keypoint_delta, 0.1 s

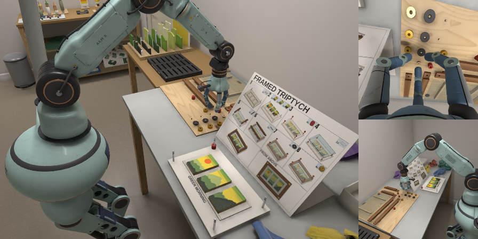R 154 588 902, 0 100 -1, -5 1 100, 32, tips 0 -24 146, 21 12 147, -21 12 147. Base. Camera 1478, 0 59 81, 100 1 0

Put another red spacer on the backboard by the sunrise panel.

R537511532495500498505500507t500500500i500500500m500500500 B500500500
